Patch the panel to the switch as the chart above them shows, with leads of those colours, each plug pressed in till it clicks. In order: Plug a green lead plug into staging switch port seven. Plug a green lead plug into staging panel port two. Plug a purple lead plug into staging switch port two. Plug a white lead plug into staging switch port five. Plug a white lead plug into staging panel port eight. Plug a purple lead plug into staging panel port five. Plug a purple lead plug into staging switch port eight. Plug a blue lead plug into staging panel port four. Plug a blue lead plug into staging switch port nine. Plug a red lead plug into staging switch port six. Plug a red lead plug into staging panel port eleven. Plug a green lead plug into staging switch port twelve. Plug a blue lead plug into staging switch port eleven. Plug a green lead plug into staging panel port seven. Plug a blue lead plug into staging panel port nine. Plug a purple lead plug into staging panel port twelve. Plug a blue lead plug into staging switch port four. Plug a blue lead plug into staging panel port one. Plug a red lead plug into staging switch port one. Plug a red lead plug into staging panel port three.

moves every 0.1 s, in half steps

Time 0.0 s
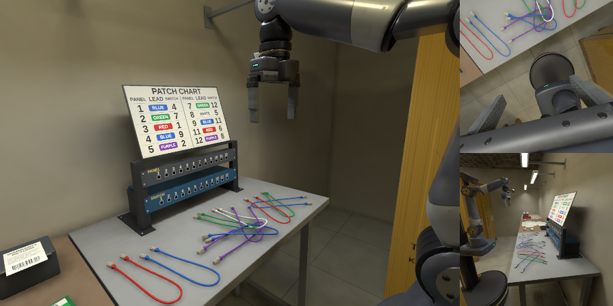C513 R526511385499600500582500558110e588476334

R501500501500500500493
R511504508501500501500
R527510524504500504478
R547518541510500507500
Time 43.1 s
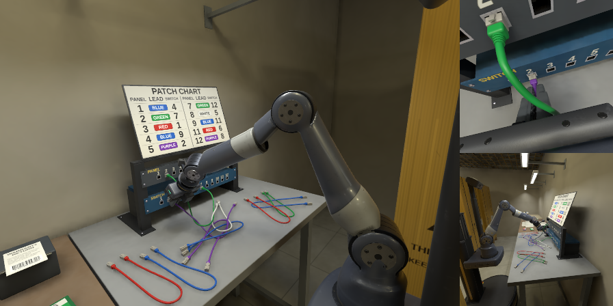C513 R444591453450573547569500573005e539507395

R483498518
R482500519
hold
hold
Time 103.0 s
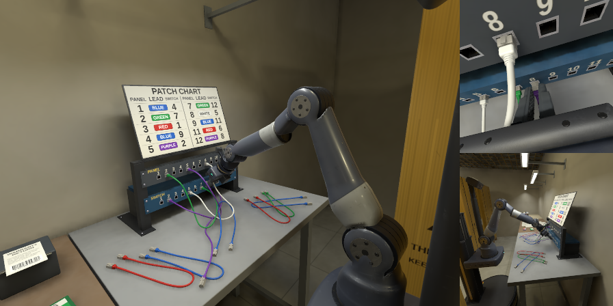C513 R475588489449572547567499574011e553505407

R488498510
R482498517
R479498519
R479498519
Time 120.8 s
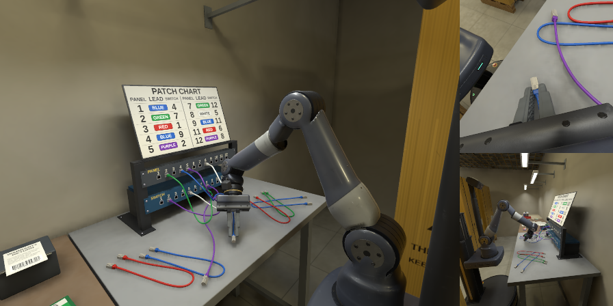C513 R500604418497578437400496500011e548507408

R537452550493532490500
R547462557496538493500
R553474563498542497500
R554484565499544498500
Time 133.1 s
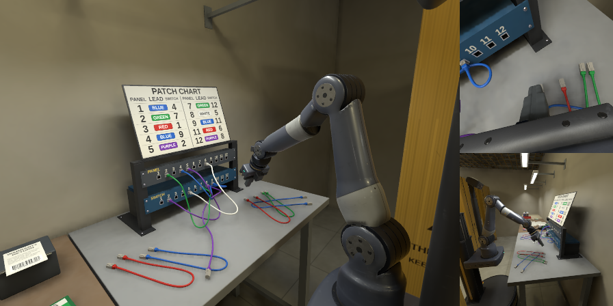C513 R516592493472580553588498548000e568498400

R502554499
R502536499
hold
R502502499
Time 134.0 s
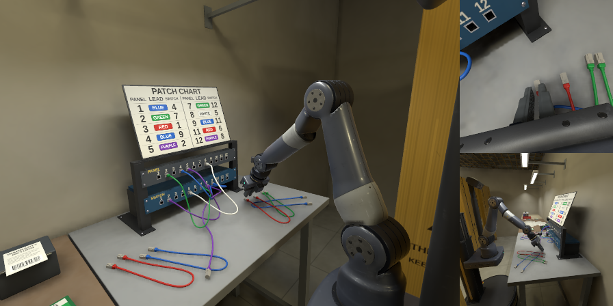C513 R516603493473579554588498548015e564501406

R503532501503500501500
R502528499
R502522499
R502512499
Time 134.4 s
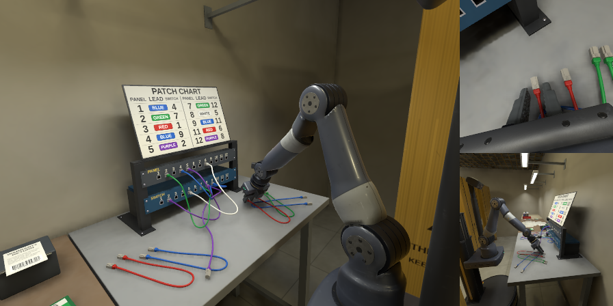C513 R517609493472579555588497548024e562503410

hold
hold
R502502499500500500476
hold
hold
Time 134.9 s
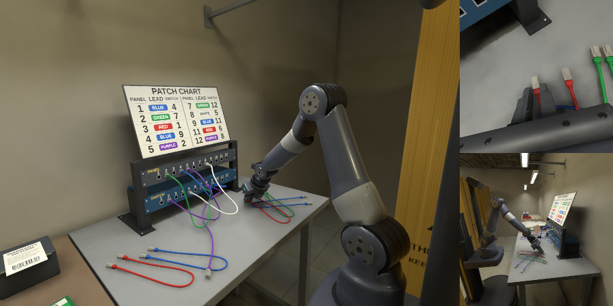C513 R516609493472578555588498548012e562503410

hold
hold
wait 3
R501480502
R500454500
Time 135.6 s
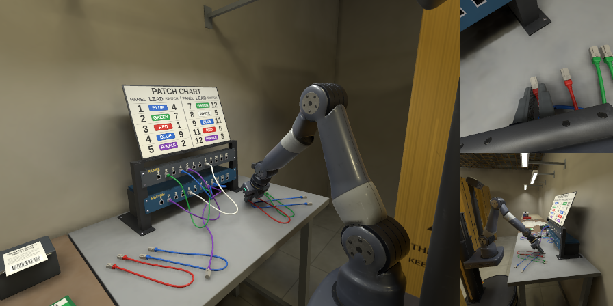C513 R517607493472579555588497548011e563502409

R497428492500498500500
R492412484501496502500
R485406469501492502500
R478404459502490503500
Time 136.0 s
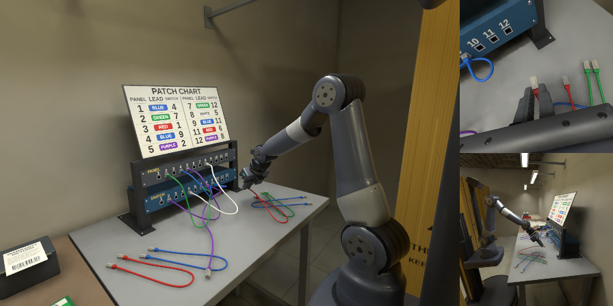C513 R515590490470578555586498551011e568497398

R476400453502488503500
R475404452502488503500
R470408450503486505500
R463414448503484505500
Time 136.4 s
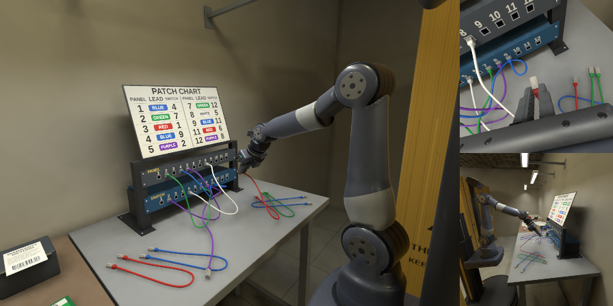C513 R509569479463576553581499558011e576494384

R447434441503482505500
R429458439504478507500
R412478443504476507500
R405490457504476507500
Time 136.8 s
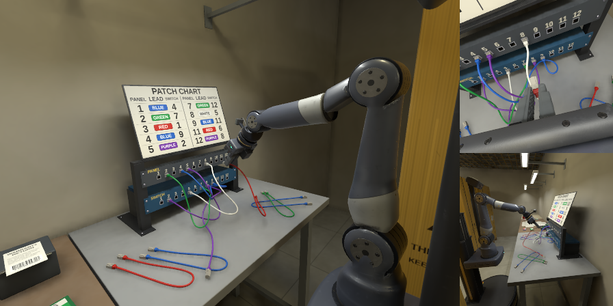C513 R494558466452572549571500570011e578493379

R404492492502482506500
R411496525501490504500
R434522531502494503500
R459550522
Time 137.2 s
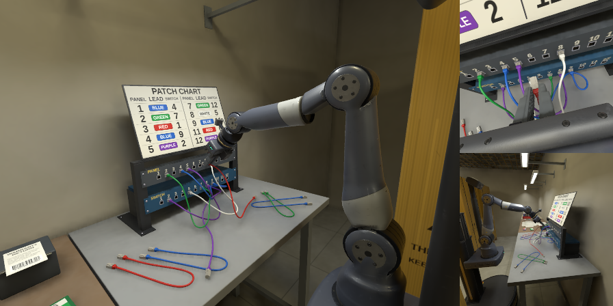C513 R475559468445570545564501577011e568495387

R482566512501498502500
R494576506
R499574503
R498572504
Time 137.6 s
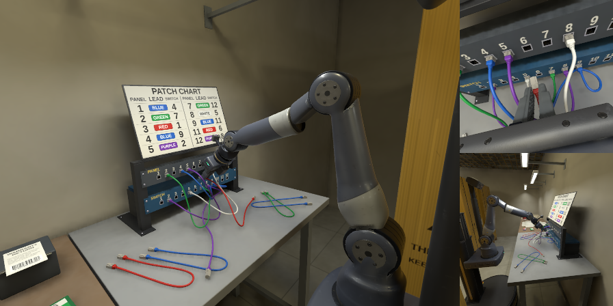C513 R472575469444570545563501577011e561497393

R494564509
R489554512
R484542515
R484534515
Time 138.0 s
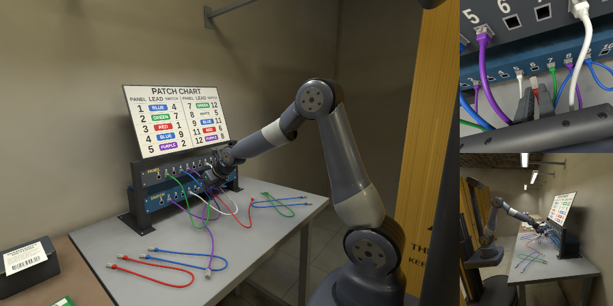C513 R469587472444570545563501577011e555501399

R492518510
R499506503
hold
hold
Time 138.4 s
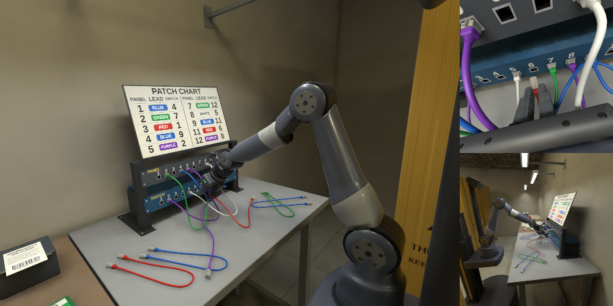C513 R468590473444570545563501577011e553502401

hold
hold
hold
hold
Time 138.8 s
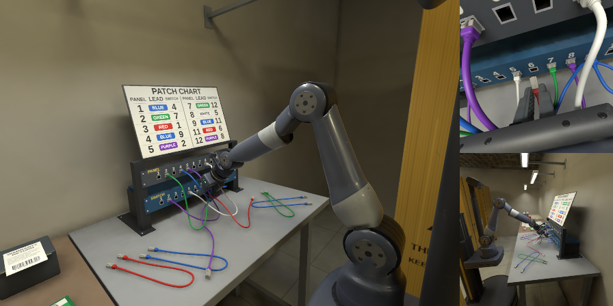C513 R468590473444570545563501577011e553502401

R498496504
R496496508
R492496510
R490494511
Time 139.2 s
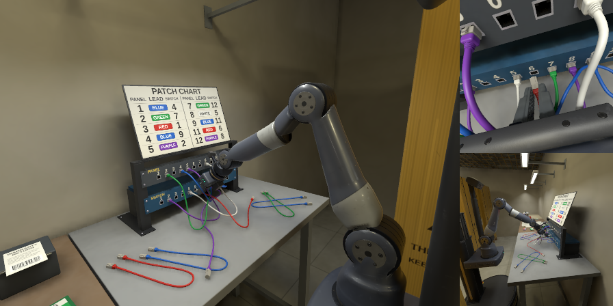C513 R467589475444570545563501577011e552503401

R492496510
R496498508
R498504504
R499508503
